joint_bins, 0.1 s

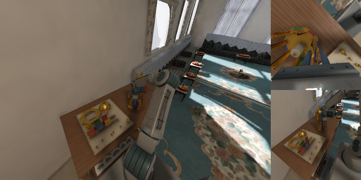R joints -105 -51 -130 100 -48 53 130, 460 -323 135, 0 0 -100, -71 71 0, 30. Torso joints 531. Base. Camera -13 121 795, 58 -54 -61, -68 -74 1

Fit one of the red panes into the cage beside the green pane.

129 130 130 128 130 130 127 69 128 128 128 128
